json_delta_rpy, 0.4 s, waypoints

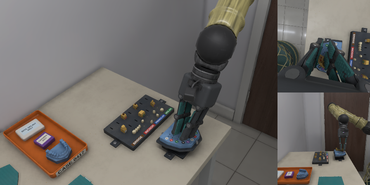R 616 -152 93, 29 24 -93, 66 -75 1, 15. Base. Camera 687 355 635, 6 -77 -63, -100 -3 -6

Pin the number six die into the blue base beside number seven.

{"arm": {"position": {"x": -0.4, "y": -0.6, "z": -5.6}, "grip": 0.08}}
